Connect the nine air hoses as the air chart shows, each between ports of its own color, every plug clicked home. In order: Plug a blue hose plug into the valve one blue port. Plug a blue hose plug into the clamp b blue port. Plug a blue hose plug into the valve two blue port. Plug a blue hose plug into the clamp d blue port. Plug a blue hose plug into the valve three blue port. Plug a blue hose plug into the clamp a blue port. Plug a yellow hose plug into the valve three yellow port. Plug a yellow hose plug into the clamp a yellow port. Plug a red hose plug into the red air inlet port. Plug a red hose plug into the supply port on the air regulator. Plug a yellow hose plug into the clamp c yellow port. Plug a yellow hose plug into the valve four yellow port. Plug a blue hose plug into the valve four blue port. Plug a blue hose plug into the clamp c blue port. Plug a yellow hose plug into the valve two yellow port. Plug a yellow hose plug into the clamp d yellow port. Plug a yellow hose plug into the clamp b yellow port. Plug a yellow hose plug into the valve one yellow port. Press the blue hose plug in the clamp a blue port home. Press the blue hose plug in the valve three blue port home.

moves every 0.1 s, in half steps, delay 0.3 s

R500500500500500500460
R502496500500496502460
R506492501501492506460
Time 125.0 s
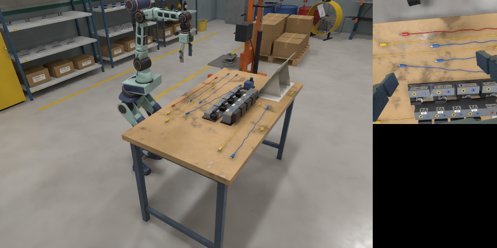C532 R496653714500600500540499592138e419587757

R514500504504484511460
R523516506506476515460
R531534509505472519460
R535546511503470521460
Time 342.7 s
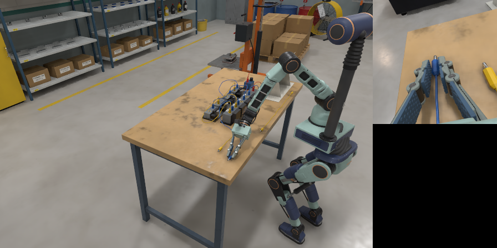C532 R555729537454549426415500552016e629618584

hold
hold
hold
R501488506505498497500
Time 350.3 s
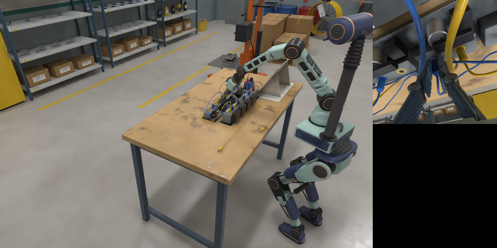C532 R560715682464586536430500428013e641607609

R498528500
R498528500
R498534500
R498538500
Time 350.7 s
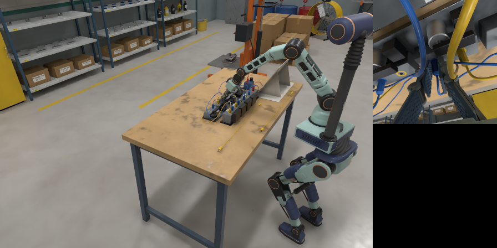C532 R560716682463586536430500428013e641608609

R498504502498500498500
hold
hold
hold
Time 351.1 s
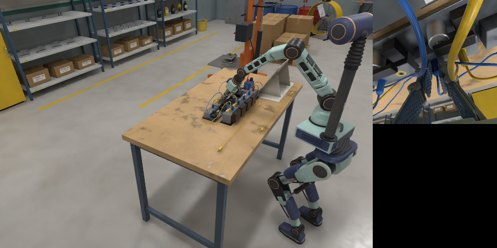C532 R560716682462585537430500428013e641608609

hold
hold
R500500500
hold
hold
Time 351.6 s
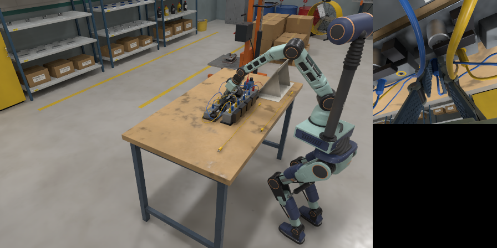C532 R560716682463586536430500429013e641608609

hold
R500502500500500500516
hold
hold
R500500500
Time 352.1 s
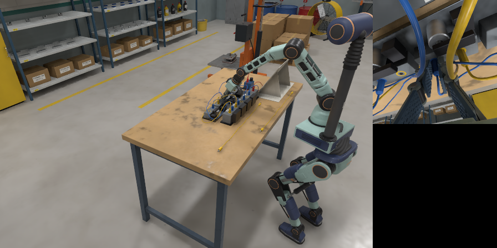C532 R560716682463586536430500428013e641608609

hold
hold
R500496500
R503486496498500498500
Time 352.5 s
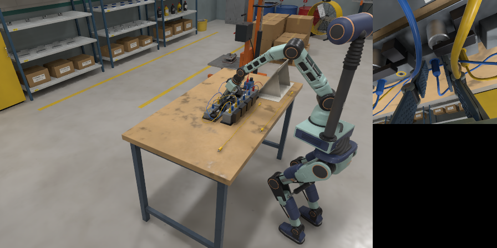C532 R560716682463586536430500429029e641608609

R507468493
R510446489
R512432488
R514428488
